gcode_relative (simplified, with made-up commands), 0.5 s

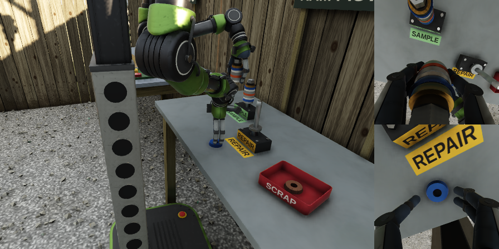R 247 -26 41, 0 -1 -100, -26 -96 1, 65, tips 0 -41 145, 12 41 147, -12 41 147. L 394 127 228, 0 0 -100, 26 -97 0, 42, tips 0 26 151, 12 -32 152, -12 -34 152. Base. Camera -107 -807 520, 25 86 -45, 96 -27 2

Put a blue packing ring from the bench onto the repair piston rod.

T1 G91 G1 X0.0 Y0.7 Z-15.5 A-0.1 B-0.1 C0.2 S65.0
T1 M100 (thumb) 0.0 -2.9 0.0
T1 M100 (index) 0.0 1.0 0.0
T1 M100 (middle) 0.0 1.0 0.0
T2 G91 G1 X0.0 Y0.0 Z0.0 A0.0 B0.0 C0.0 S27.0
